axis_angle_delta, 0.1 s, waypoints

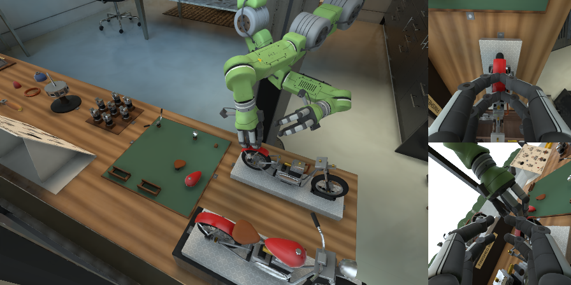R 493 -102 207, 49 -87 -7, -58 -26 -77, 16, tips 18 -16 147, 18 16 146, -18 15 146, -18 -16 147. L 511 -190 147, 15 27 -95, -90 43 -2, 0, tips 18 5 146, 18 -4 146, -18 -2 145, -18 7 145. Base. Camera 989 -327 689, -66 1 -75, -1 100 2

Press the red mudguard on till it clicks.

right position: 0.1 0.0 0.0; rotation: 0.39 0.92 0.03 0.1; gripper: 1.6; thumb: 0.0 0.1 -0.1; index: 0.0 0.0 0.0; middle: 0.0 0.0 0.0; ring: 0.0 0.0 0.0
left position: -0.2 0.8 -2.4; rotation: 0.68 0.71 0.17 0.9; thumb: 0.0 -4.2 -3.6; index: 0.0 5.2 -5.6; middle: 0.0 5.0 -5.6; ring: 0.0 -5.2 -5.4
base: 0.0 0.0 0.0
